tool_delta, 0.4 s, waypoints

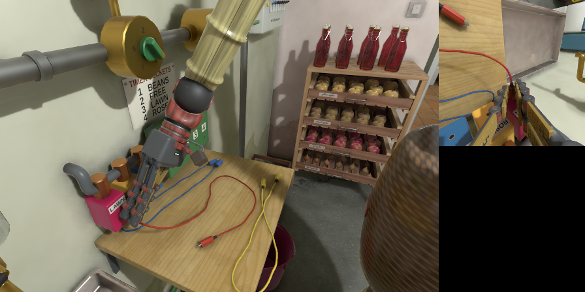R -185 375 357, -46 76 -46, -32 -63 -71, 13. Camera 464, -1 52 86, 100 3 0

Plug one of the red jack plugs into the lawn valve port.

R495501500500498500487
